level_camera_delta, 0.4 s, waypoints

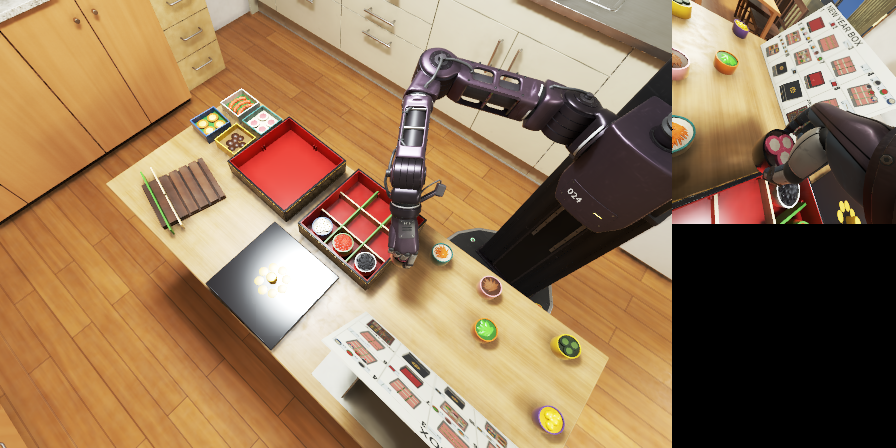R 170 761 321, 0 100 0, 3 0 -100, 33, tips 12 7 104, 13 68 105, 5 38 53, -9 35 47, -18 35 43. Base. Camera 879, 1 89 46, 100 -2 0

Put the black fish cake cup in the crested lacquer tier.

R422500602500500500485t501513499i501487498m500500501r500500500l500500500 B500500500
